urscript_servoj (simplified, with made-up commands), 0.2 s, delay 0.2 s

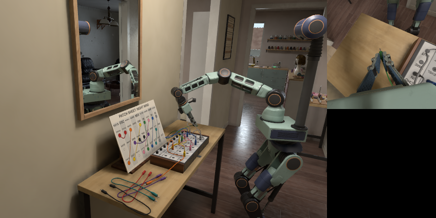R joints 27 69 50 64 -52 100 -1, 530 -102 894, -50 -22 -84, -38 92 -1, 11. Torso joints 361. Base. Camera 622 1502 1450, 8 -96 -28, -99 -9 3
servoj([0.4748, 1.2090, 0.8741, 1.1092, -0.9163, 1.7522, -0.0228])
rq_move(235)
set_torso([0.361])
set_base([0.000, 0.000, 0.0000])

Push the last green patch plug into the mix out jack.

servoj([0.6368, 0.9816, 1.0214, 1.2998, -0.7888, 1.6006, 0.1356])
rq_move(255)
set_base([0.000, 0.000, 0.0001])
